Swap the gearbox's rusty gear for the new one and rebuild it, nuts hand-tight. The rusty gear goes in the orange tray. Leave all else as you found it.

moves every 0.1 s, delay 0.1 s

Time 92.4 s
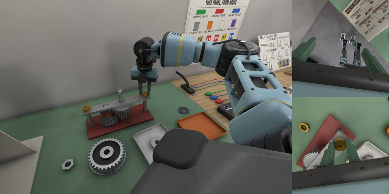C535 R499591383499600501600501508027e570537351 L399525221500600500559500581110e425482149 E446536

R499500499500445499500e499498499
R500500499500445499500
R500500499500445499500
R500500500500458499500
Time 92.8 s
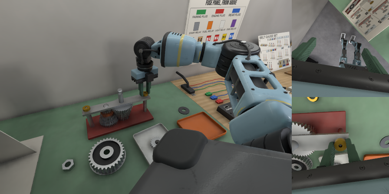C535 R499591382499600501569500573027e570537351 L399525221500600500559500581110e425482149 E446536

R500500500501480499500
hold
hold
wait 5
R500501500500500499512
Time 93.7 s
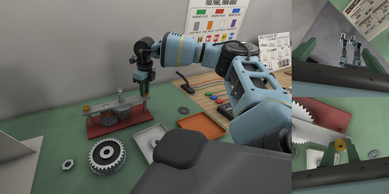C535 R498591382499600501555500583027e570537351 L399525221500600500559500581110e425482150 E446536

hold
hold
hold
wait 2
R500500500500512500500
